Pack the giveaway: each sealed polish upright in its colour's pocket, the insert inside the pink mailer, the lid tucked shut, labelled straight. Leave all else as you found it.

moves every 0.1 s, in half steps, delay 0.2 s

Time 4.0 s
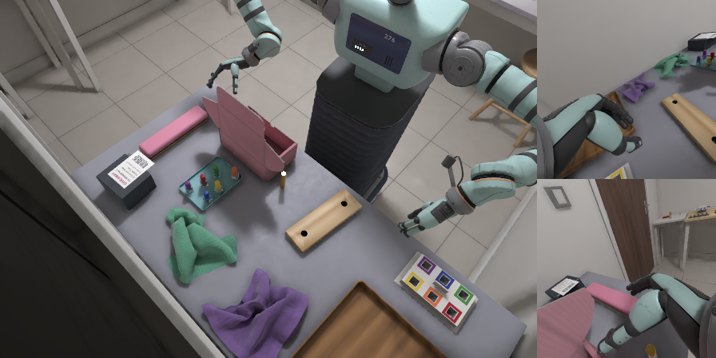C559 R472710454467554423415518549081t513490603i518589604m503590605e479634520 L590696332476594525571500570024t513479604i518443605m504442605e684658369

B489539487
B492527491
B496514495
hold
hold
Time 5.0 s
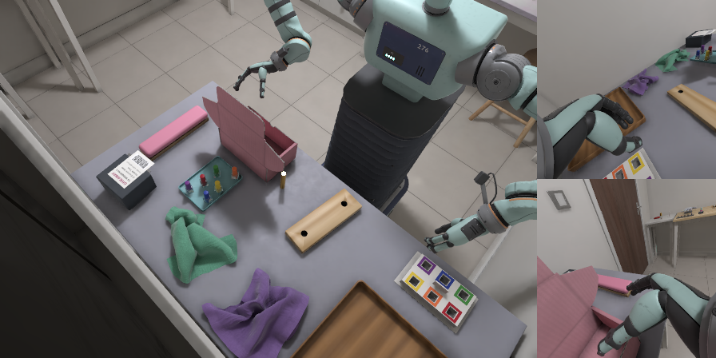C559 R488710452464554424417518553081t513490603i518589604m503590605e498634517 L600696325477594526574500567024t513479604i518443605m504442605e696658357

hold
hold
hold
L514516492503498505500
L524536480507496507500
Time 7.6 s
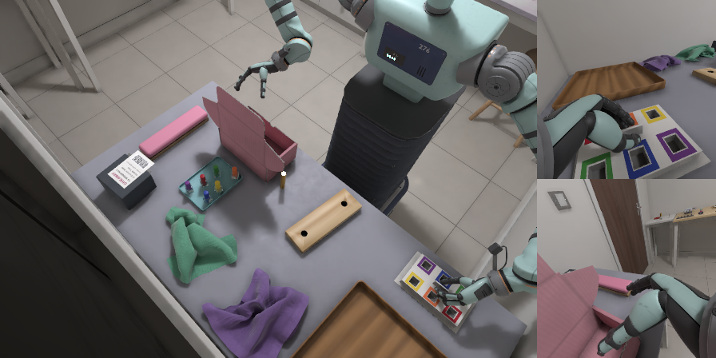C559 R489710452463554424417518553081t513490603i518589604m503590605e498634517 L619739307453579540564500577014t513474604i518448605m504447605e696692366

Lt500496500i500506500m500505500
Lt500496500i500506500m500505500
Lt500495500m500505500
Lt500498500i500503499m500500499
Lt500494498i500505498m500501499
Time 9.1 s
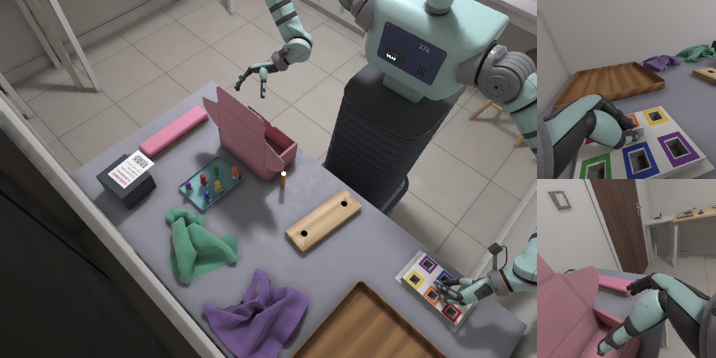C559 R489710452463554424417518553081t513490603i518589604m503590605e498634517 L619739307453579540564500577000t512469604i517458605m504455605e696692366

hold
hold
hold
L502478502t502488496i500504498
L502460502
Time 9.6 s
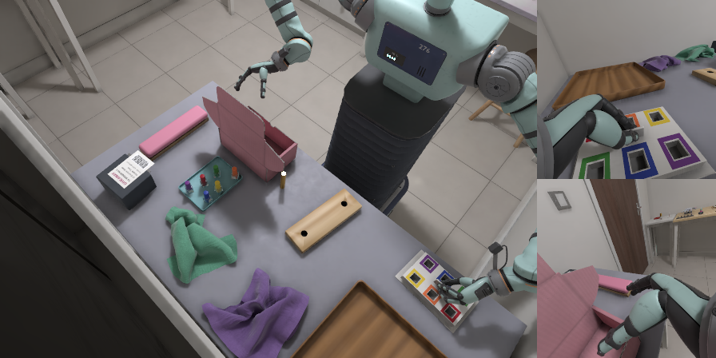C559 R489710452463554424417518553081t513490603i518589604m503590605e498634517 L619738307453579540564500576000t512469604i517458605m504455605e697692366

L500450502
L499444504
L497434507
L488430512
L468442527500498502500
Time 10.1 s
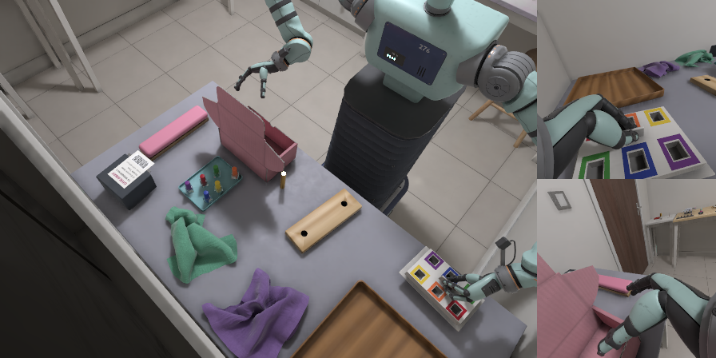C559 R489710452463554424417518553081t513490603i518589604m503590605e498634517 L619729307453579540564500577000t512469604i518458605m504455605e699686365

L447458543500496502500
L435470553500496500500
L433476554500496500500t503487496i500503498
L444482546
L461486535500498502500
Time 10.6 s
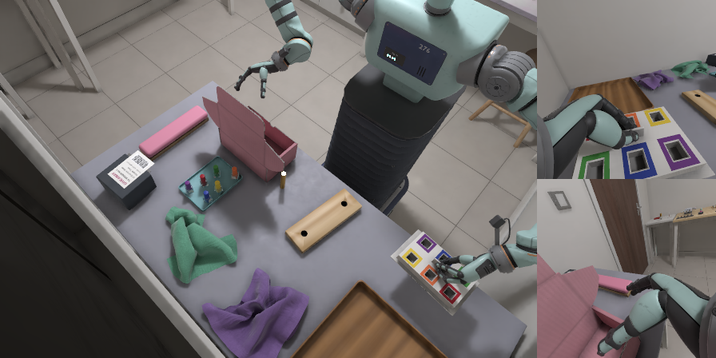C559 R489710452463554424417518553081t513490603i518589604m503590605e498634517 L608716316452579538562500578000t512469604i518458605m504455605e701675363

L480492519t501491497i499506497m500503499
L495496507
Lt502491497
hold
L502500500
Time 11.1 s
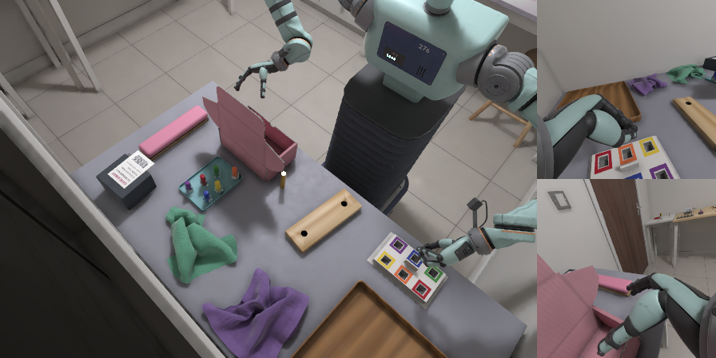C559 R489710452463554424417518553081t513490603i518589604m503590605e498634517 L599714323451579537561501579000t511465604i517461604m504458604e699672360

L504514501t503493498i500501499m500499500
L508530500500502500500t502499500i501494502m500497501
L510538500t502506500i501488501m500492501
L510538500500504500500t501503500i501493500m500496501
L508540500t501507501i500489501m500493501
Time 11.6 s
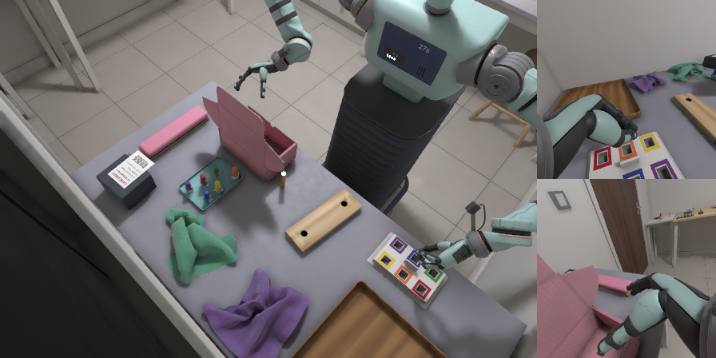C559 R489710452463554424417518553081t513490603i518589604m503590605e498634517 L600718322451579538562500579000t511466604i518458605m504456604e699675361

L508542500500502500500t500503501i500496500m500497501
L508546500t500507500i499494500m500493500
L506550499498502498500t500502500i500500499m500499500
L504548501t500504500i500496500m500496500
L502538502500502500500
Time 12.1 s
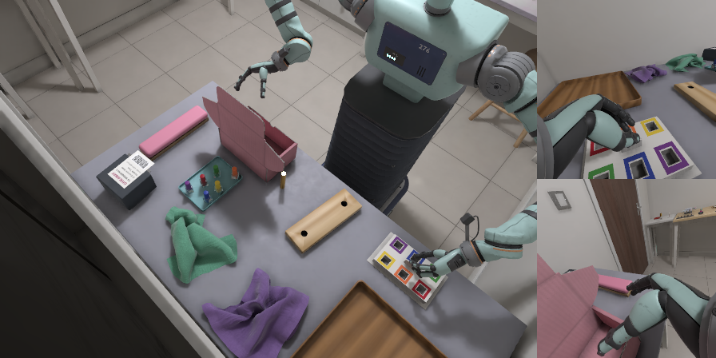C559 R489710452463554424417518553081t513490603i518589604m503590605e498634517 L602731322452579539564500577014t512474604i518447606m504447605e698684363

L502518502
hold
L502498502
Lt500494500i500506500m500506500
hold
Li500507500m500506500
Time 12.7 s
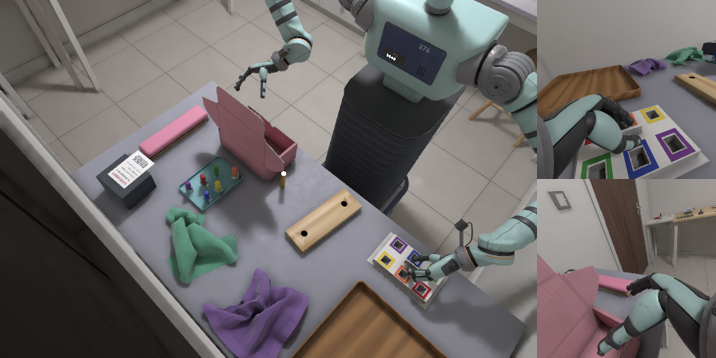C559 R489710452463554424417518553081t513490603i518589604m503590605e498634517 L602738322453579540565500576020t512476605i518444606m504444606e696690365

Lt500495500i500507500m500506500
Lt500495500i500507500m500506500
Lt500495500i500507499m500506499
Lt500497500i500504499m500502499
Lt501494498i499505498m500502499
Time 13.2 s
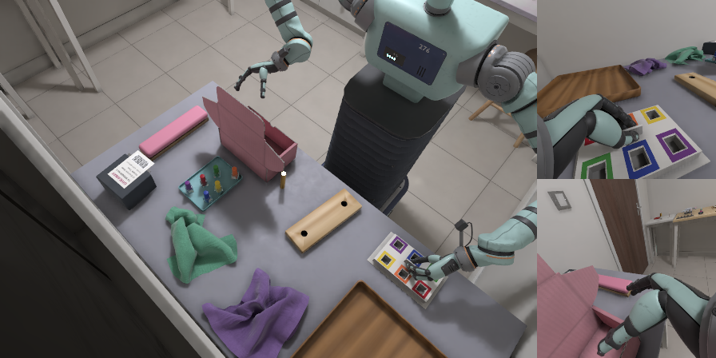C559 R489710452463554424417518553081t513490603i518589604m503590605e498634517 L602738322453579540565500576002t512469605i518454606m504454606e696690365

Lt501489495i499507497m500503498
Lt502486494i499509496m500504497
Lt502487495m500504498
L500486502
L500470502t502488496
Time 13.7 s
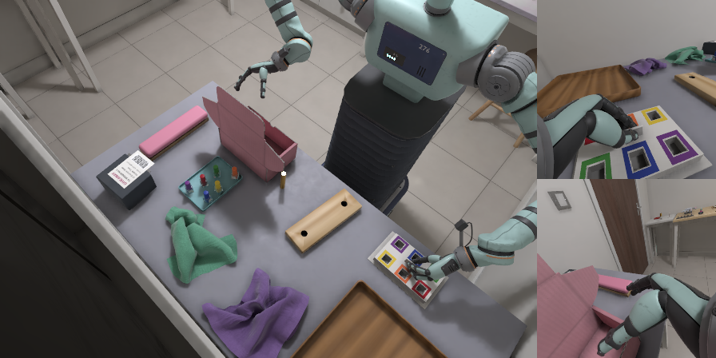C559 R489710452463554424417518553081t513490603i518589604m503590605e498634517 L602739322453579540565500576000t512468604i518456606m503455605e696690365

L500454502500498500500
L495444503
L491436502500498500500
L487430504500496502500
L487432506
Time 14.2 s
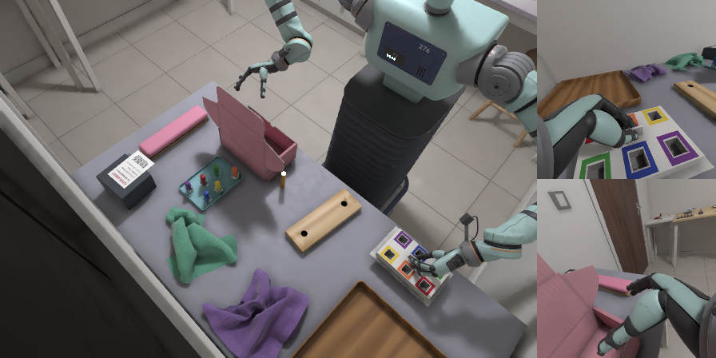C559 R489710452463554424417518553081t513490603i518589604m503590605e498634517 L602729322453579539564500577000t512468604i518457605m503454605e698684363

L489438504500498500500
L493456503
L497478504
hold
hold
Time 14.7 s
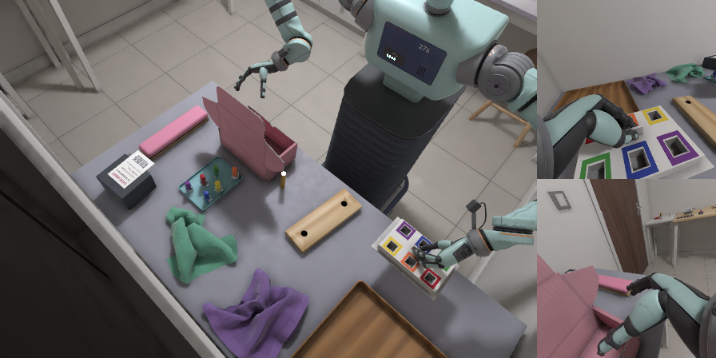C559 R488710452463554424417518553081t513490603i518589604m503590605e498634517 L599714322452579538562500579000t512468604i518457605m503454605e698673360

hold
B501500497
B504501487
B508502474
B512503461
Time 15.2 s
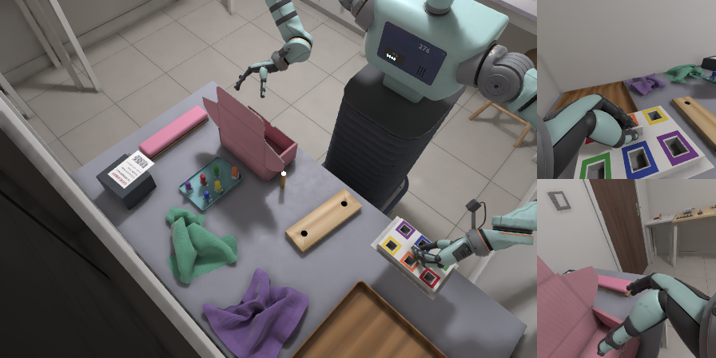C559 R488710453462554425418518554081t513490603i518589604m503590605e499634519 L596714323452579539563500578000t512468604i518457605m503454605e696673358

B516503450
L500498500 B519503440
B521504433
B522504428
B522504426
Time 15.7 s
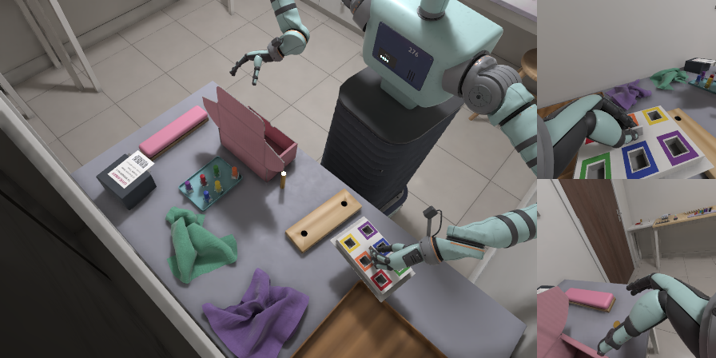C559 R482710469450554432428518567081t513490603i518589604m503590605e503634530 L566714322460579547576500565000t512468604i518457605m503455605e675673342

B522503428
B521503432
B519503439
B516503447
B513503458
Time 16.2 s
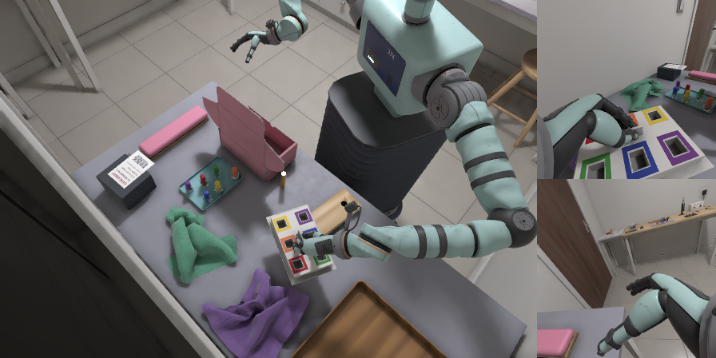C559 R479710497434554448449518584081t513490603i518589604m503590605e516634550 L520714332474579556590500543000t512468604i518457605m503454605e631673323

B509502471
B505501485
hold
hold
hold
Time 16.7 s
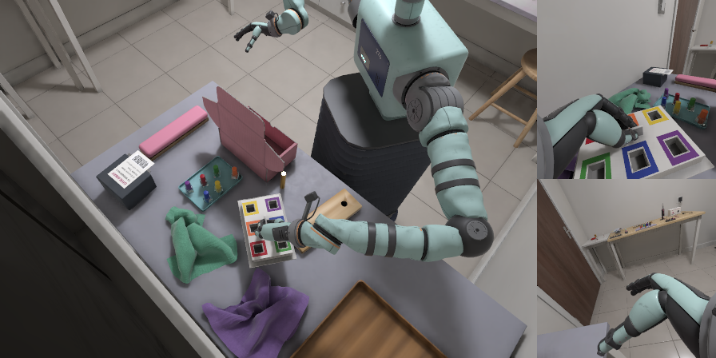C559 R481710509428554456459518590081t513490603i518589604m503590605e525634558 L502714340480579558595500532000t512468604i518457605m503454605e606673317

hold
hold
hold
hold
hold
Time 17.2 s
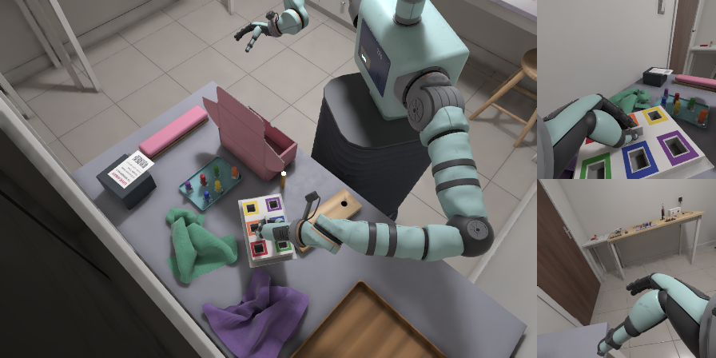C559 R480710508428554456459518590081t513490603i518589604m503590605e525634558 L502714340480579558595500532000t512468604i518457605m503454605e606673317

L493514515500498500500
L482532529498494500500
L476542538498494500500
L474546540498494502500
L480552533498494502500
L488554522
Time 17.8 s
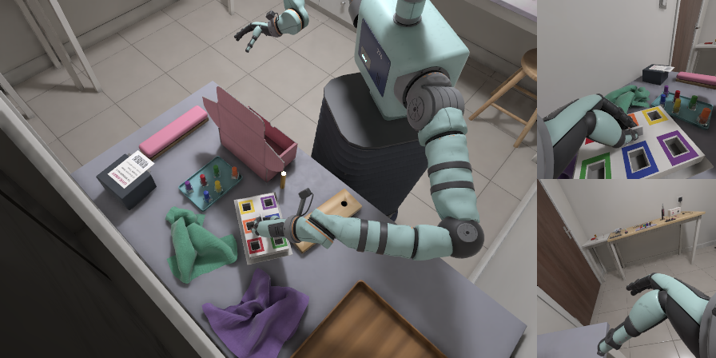C559 R481710508428554456459518590081t513490603i518589604m503590605e525634558 L499721345479579557594500535000t512468604i518457605m503454605e603678318

L496550511500496500500
L499542504
L502532500
L502522500t502490496i499505498
L502510500t501497499i500502499m500501499
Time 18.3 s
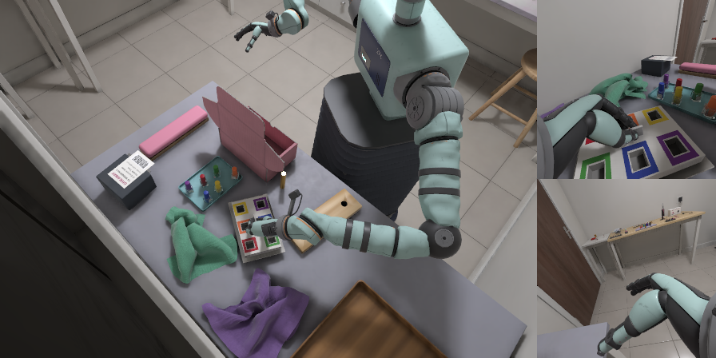C559 R481710508428554456459518589081t513490603i518589604m503590605e525634558 L495735350476579556592501538000t512468604i518457605m503454605e599690322

Lt500501500i500499500m500499500
Lt500501500i500499500m500498500
Lt500502500i500498500m500498500
Lt500502500i500498500m500497500
Lt500506500i500493500m500494500
Lt500507500i500491500m500492500
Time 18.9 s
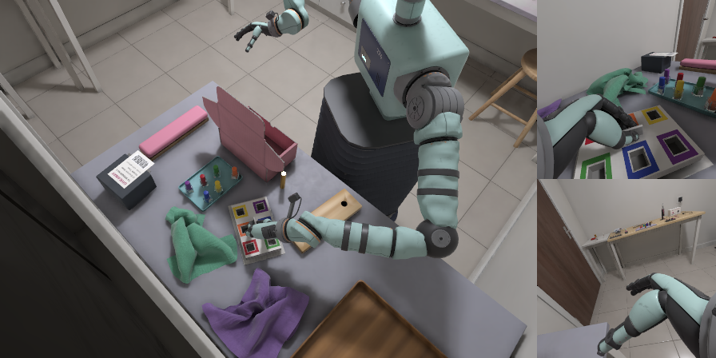C559 R481710508428554456459518589081t513490603i518589604m503590605e525634558 L495739350476580556592501539004t512470604i519454606m503452605e599692323

hold
Li499496500
Li499498500
hold
hold
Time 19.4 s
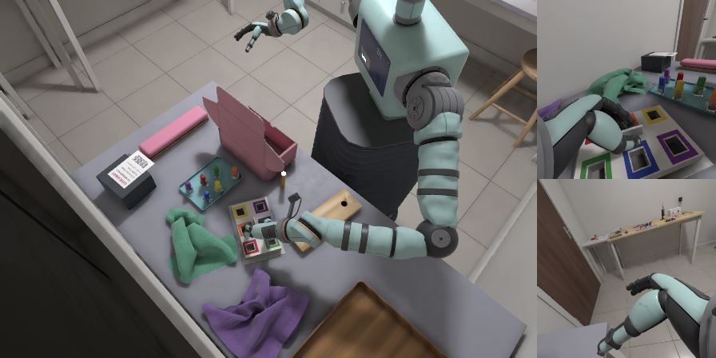C559 R481710508428554456459518589081t513490603i518589604m503590605e525634558 L495739350476580556592501539020t512477604i518445606m503444605e599692323

hold
L502476502
L502454502t500501500i500499500m500499500
L502442500
L500438502500502500500t500502500i500498500m500498500
L482440509500508500500t500502500i500498500
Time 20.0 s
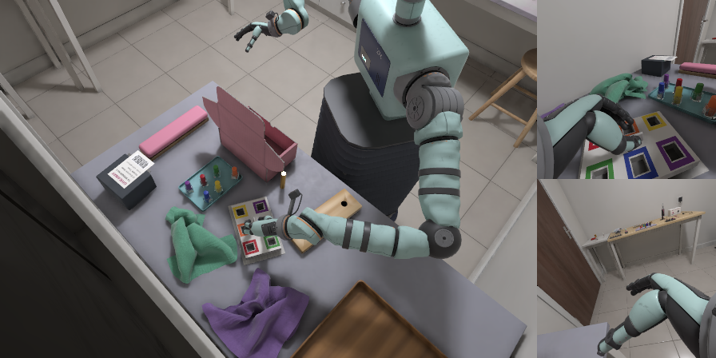C559 R481710508428554456459518590081t513490603i518589604m503590605e525634558 L495733350476580556592501539021t512477604i518444606m503443605e599689322

L462446517498514500500
L440466527496522499500
L422486536496528499500
L413494540496532499500
L413498540494530499500
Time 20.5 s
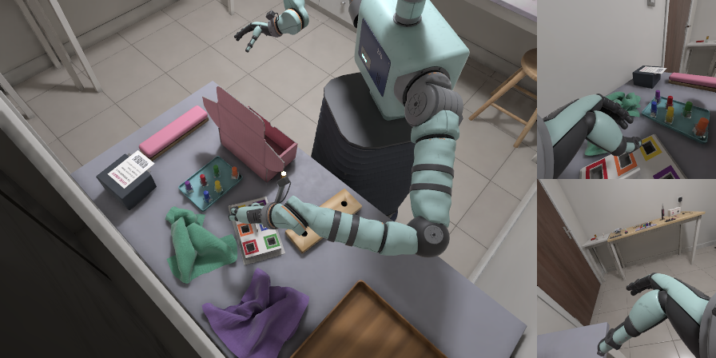C559 R481710508428554456459518590081t513490603i518589604m503590605e525634558 L482721356486581557597500523025t512479604i518442606m503442605e584685322

L419508540494524499500
L428520535496518501500
L446526526498510502500
L464526518
L482516509
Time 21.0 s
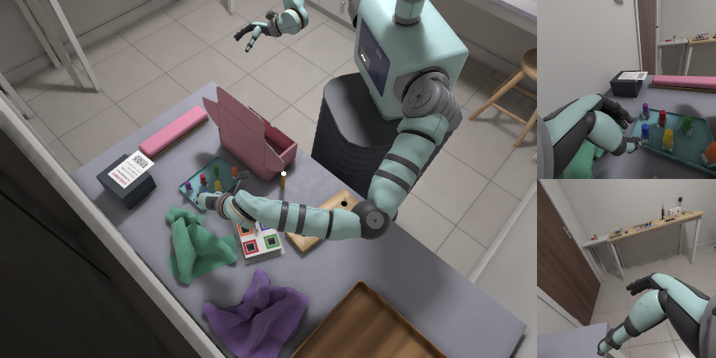C559 R480710509428554456459518590081t513490603i518589604m503590605e525634558 L463724365499583556600500502025t512479604i518442606m503442605e562689332

hold
hold
hold
hold
hold
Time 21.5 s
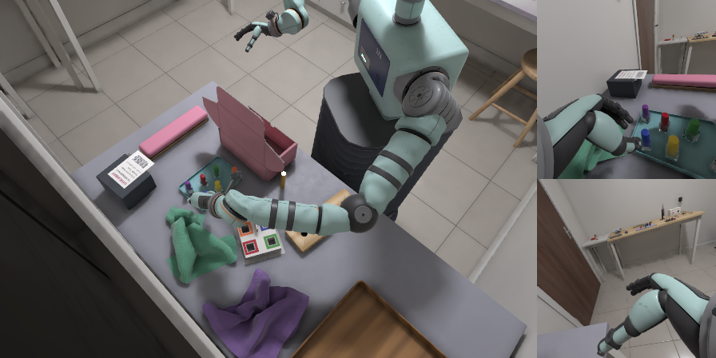C559 R481710509428554456459518589081t513490603i518589604m503590605e525634558 L459727366498583556600500502025t512479604i518442606m503442605e556691337

L502498498
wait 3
L503504517
L502512531
L503518529
L504524521
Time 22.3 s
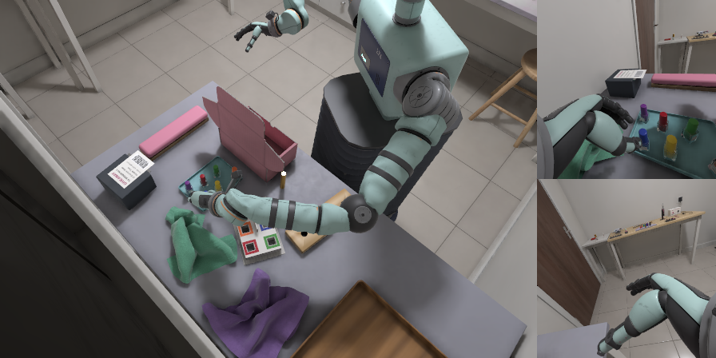C559 R481710509428554456459518589081t513490603i518589604m503590605e525634558 L459729368499583556600500502025t512479604i518442606m503442605e557692337

L502526513
L501524504
L502514500
hold
hold
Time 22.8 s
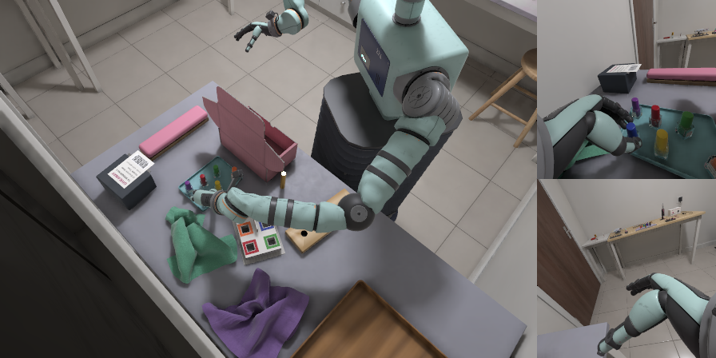C559 R480710509428554456459518589081t513490603i518589604m503590605e525634558 L459736372499583556600500502025t512479604i518442606m503442605e556695340

Lt501497500i500504500m500503500
Lt501495500i500506500m500505500
Li500506500m500505500
Lt500496500i500506500m500506500
Lt500496500i500506500m500506500
Lt500496500i500507500m500506500
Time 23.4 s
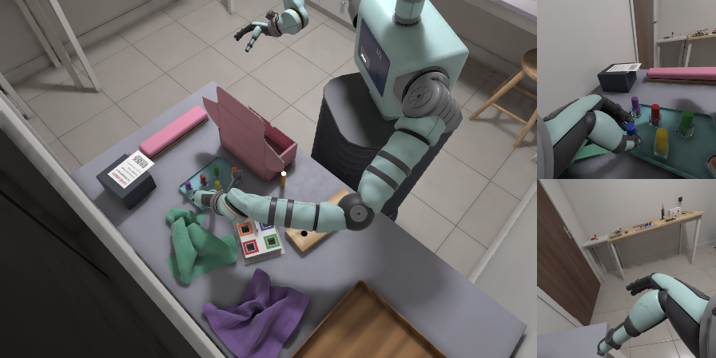C559 R481710509428554456459518589081t513490603i518589604m503590605e525634558 L459736372498583556600500502017t513475604i518447606m503446605e556696340

Lt499500500i500504500m500501500
Lt500495498i500504498m501501498
Lt501490497i499505497m501502498
Lt501487496i499506497m500503498
L504496501t501489497
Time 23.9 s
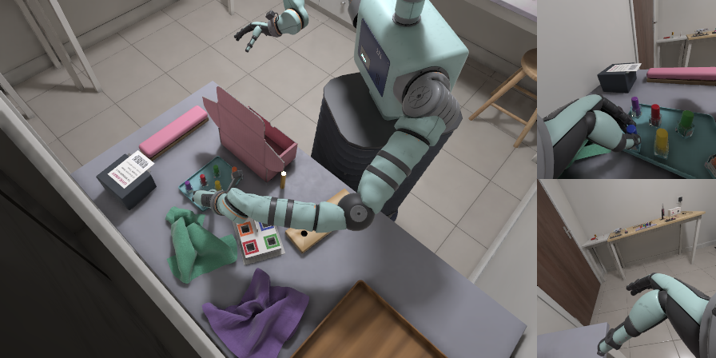C559 R481710509428554456459518589081t513490603i518589604m503590605e525634558 L459736372498583556600500502011t512475605i518452606m503450606e556696340

L504482501i500507498m500504499
L502468500
L502460498t501493498i500505498m501503499
L502460498
L502472500
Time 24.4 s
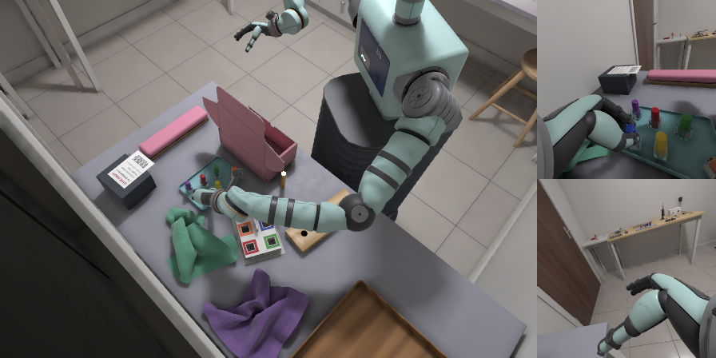C559 R481710509428554456459518589081t513490603i518589604m503590605e525634558 L459732372498583556600500503009t513473604i518452606m503450605e556693339

hold
hold
hold
L502472500
L506446499
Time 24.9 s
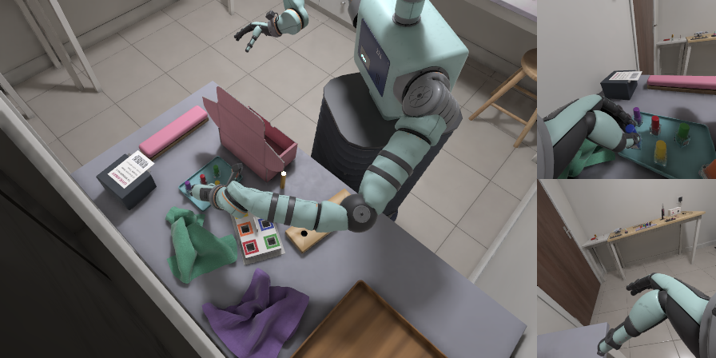C559 R480710509428554456459518589081t513490603i518589604m503590605e525634558 L459728372498583556600500503009t513473604i518452605m504450605e556692338

L522442490498488500500
L542450482498476498500
L555470476498470498500t501491498
L562490473496468497500t501490497i499506498
L562498475498466498500t501489497i499507498m500504499
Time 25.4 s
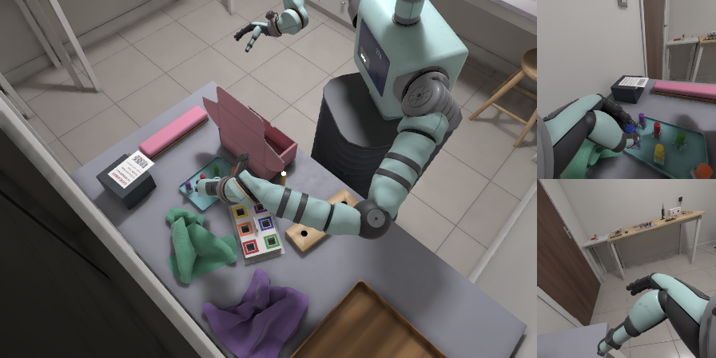C559 R480710509428554456459518589081t513490603i518589604m503590605e525634558 L465716369492584554599500515009t513473604i518452605m504450605e561686331

L562500475498464498500
L562500475497464495500
L562500475497464495500m500504498
L562500473498464498500
L562500473498464498500
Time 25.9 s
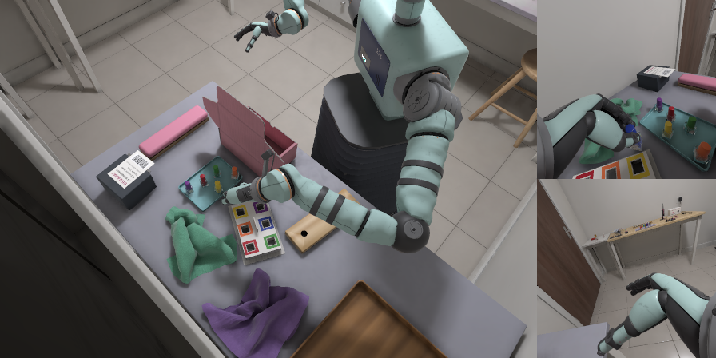C559 R481710509428554456459518589081t513490603i518589604m503590605e525634558 L481716362477586546589498546009t513472604i518452606m504450606e579682322

L560502475497464495500
L558506474497466495500
L555522476497468495500
L546538480499472496500
L529546487498482498500
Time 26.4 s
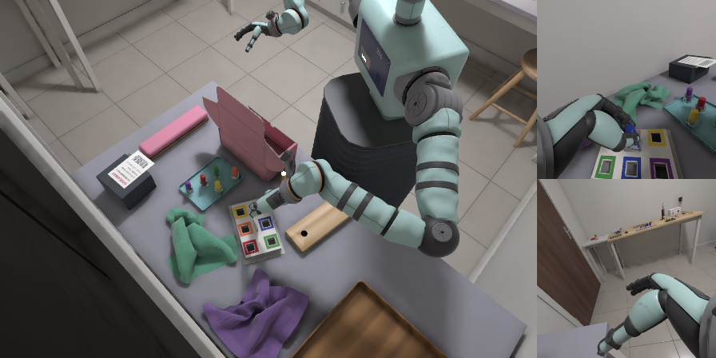C559 R481710508428554456459518589081t513490603i518589604m503590605e525634558 L497718355466587534569498573009t513473604i518452606m503451605e592678318

L515546495t501491498i500506498m500503499
L506528499t501493498i500505498
L502508500500498500500
L502498500
hold
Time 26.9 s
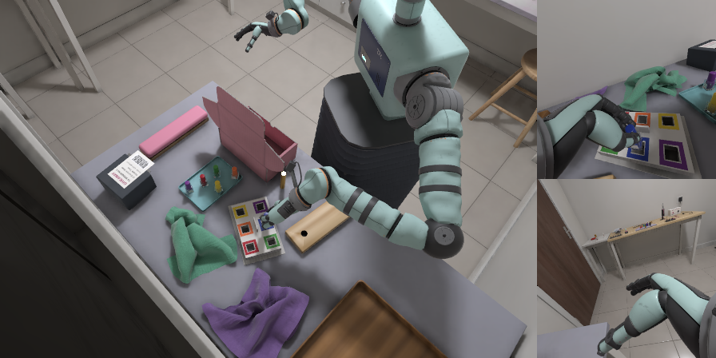C559 R480710508428554456459518589081t513490603i518589604m503590605e525634558 L503729352463588530560498580009t513473604i518452605m503451606e597683320

hold
hold
hold
L500496502
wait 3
L502502500498506500500
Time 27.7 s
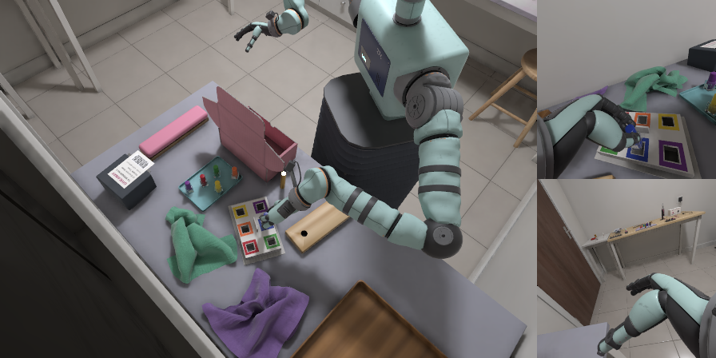C559 R481710508428554456459518589081t513490603i518589604m503590605e525634558 L502728352463588529559498580009t513473604i518452605m503451606e597684320

L502508502496510497500
L502512500496508497500
L502512500498504500500
L502514500498502500500
L502516502
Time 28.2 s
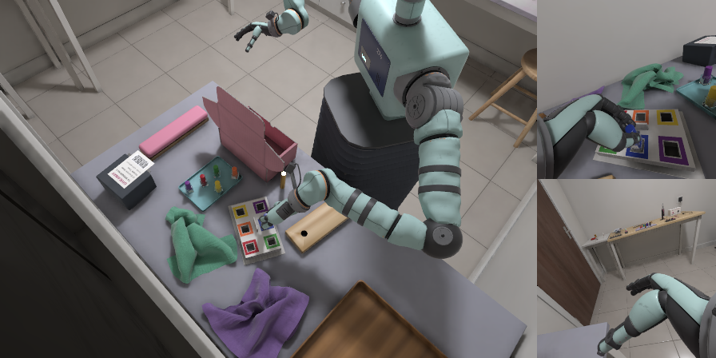C559 R481710508428554456459518589081t513490603i518589604m503590605e525634558 L502731352466589530564499577009t513473604i518452605m503451606e597684320

L502518502
L502518500t500494498i500503499m500502499
Lt500498500i500501500m500501500
L502500500t500501500i500499500m500499500
Lt500501500i500499500m500498500
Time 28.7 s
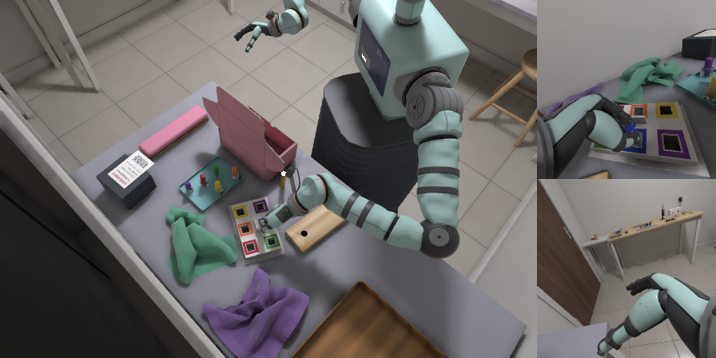C559 R481710509428554456459518589081t513490603i518589604m503590605e525634558 L502736352466589529564499577010t513473604i518451606m503451606e597687321

Lt500502500i500498500m500498500
Lt500502500i500497500m500497500
Lt500504500i500496500m500496500
Lt500502500i500495500m500496500
hold
hold
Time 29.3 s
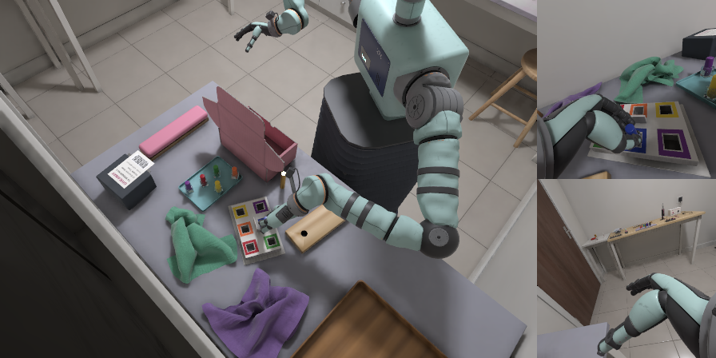C559 R481710508428554456459518589081t513490603i518589604m503590605e525634558 L502736352466590529564499577018t513477605i518447606m503446606e597687321

hold
Lt499499500
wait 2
L502476500t500501500
L502452500t500502500i499498500m500498500
L495436505500504502500t500503500m500497500
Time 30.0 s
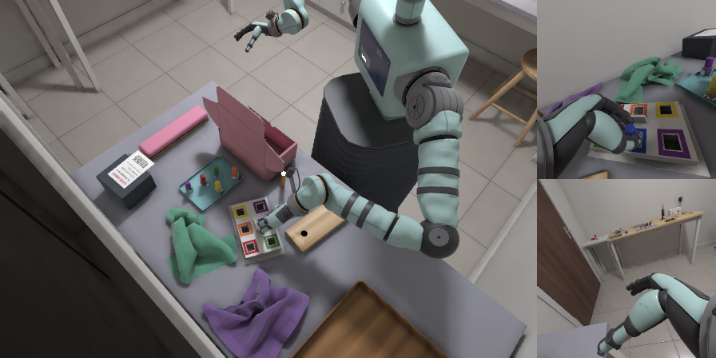C559 R481710508428554456459518589081t513490603i518589604m503590605e525634558 L503735352466589529564499577020t512477605i518444606m503444606e597686321

L486434512502510502500i500498500
L467454522504520503500
L451478535505528505500
L442490540507534505500
L440492539507534505500
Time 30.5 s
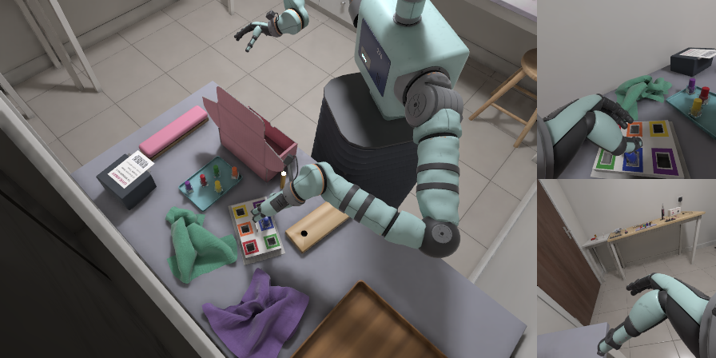C559 R481710509428554456459518590081t513490603i518589604m503590605e525634558 L495722357469588536574499567026t512480605i518442606m503441606e591682319

L442492540507534505500
L441494542507534505500
L437506545507532505500
L434518547505526505500
L446526539503516505500
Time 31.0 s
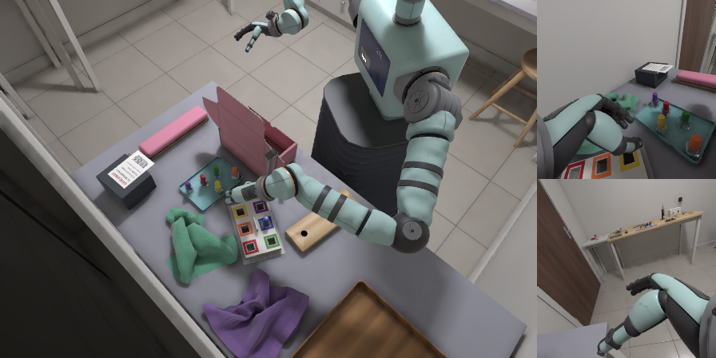C559 R481710508428554456459518590081t513490603i518589604m503590605e525634558 L480721368478584549590499543026t512480605i518442606m503441606e580684323

L462528529502508502500
L483518515500502502500
L497504504
hold
L502496500
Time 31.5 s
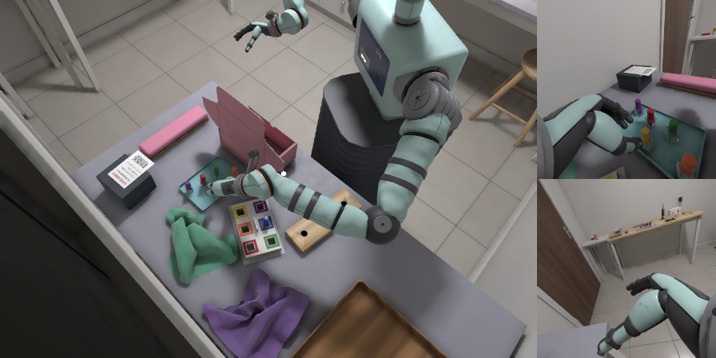C559 R480710509428554456459518589081t513490603i518589604m503590605e525634558 L469728375482583553595500533026t512480605i518442606m503441606e568690330

L500498502
L495504515
L490510529
L492518529
L494524521
